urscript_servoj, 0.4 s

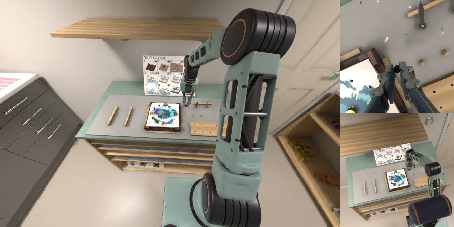R joints 4 34 15 93 -11 54 25, 552 65 953, -1 -1 -100, -16 -99 1, 11. Torso joints 358. Base. Camera -3 140 1491, 65 4 -76, 6 -100 0
servoj([0.0662, 0.5976, 0.2668, 1.6276, -0.1919, 0.9501, 0.4304])
rq_move(234)
set_torso([0.358])
set_base([0.000, 0.000, 0.0000])

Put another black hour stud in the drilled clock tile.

servoj([-0.1021, 0.6638, 0.2879, 1.5168, -0.2094, 0.9967, 0.6071])
rq_move(243)
